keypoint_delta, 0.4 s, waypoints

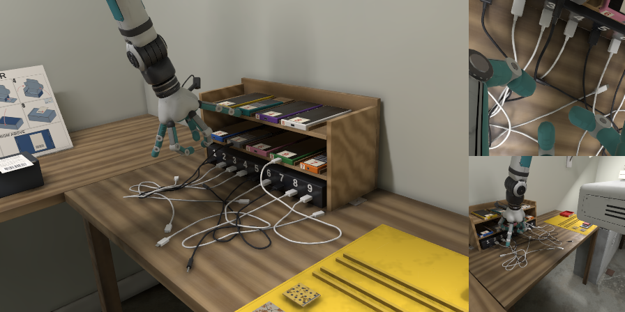R -111 347 1042, 34 93 14, 11 11 -99, 44, tips 0 -30 132, 116 -38 125, 18 24 133, -18 24 133, -112 -36 130. Base. Camera 459, -2 34 94, 100 7 0

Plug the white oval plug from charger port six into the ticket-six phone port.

R491506464522503464467506481t500500500i497501503m500500500r500500500l498500499 B500500500
